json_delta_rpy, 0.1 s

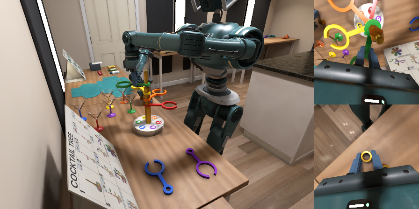R 293 -278 17, -43 25 -87, 50 87 0, 27. L 482 -28 268, 0 1 -100, 50 86 0, 13. Base. Camera 741 766 566, -38 -80 -46, -90 44 -2

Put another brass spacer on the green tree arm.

{"right": {"grip": 0.00}, "left": {"position": {"x": 0.0, "y": 0.0, "z": -2.8}, "grip": 0.00}}
